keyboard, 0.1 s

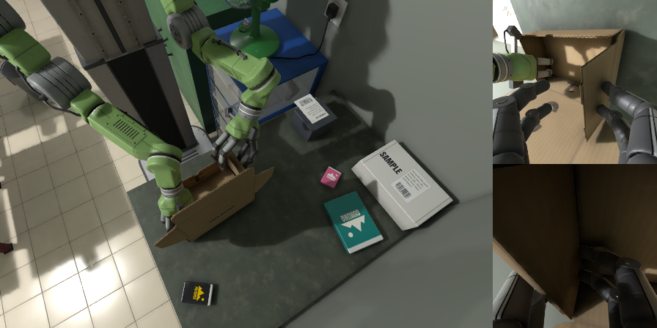R -182 774 135, 4 86 -51, 84 24 48, 3, tips 19 -9 145, 18 11 141, -18 9 143, -18 -10 146. L -29 650 303, -30 78 -55, 76 54 35, 68, tips 18 42 147, 18 -41 147, -18 -41 147, -18 39 147. Base. Camera 799, 2 91 42, 100 -2 0

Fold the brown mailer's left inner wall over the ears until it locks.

R> x3 L> a10 f2 s8 x12 ring 0 1 0
